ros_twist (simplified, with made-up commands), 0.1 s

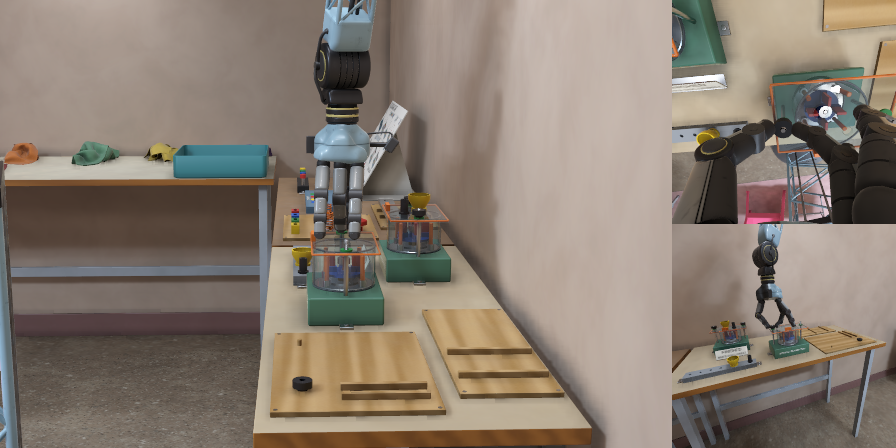R 551 -29 147, 0 -1 -100, -40 -92 1, 21, tips 0 -24 175, 30 98 175, 0 20 177, -30 95 176. Camera 5 -1648 484, 31 93 -20, 95 -31 0

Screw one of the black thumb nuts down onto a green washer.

twist: {linear: {x: 0.000, y: 0.001, z: 0.009}, angular: {x: 0.00, y: 0.00, z: 0.10}}
gripper: {position: 0.006}
thumb: {thumb_x: 0.000, thumb_y: -0.033, thumb_z: 0.018}
index: {index_x: 0.000, index_y: 0.000, index_z: 0.000}
middle: {middle_x: 0.000, middle_y: 0.053, middle_z: 0.026}
ring: {ring_x: 0.000, ring_y: 0.000, ring_z: 0.000}
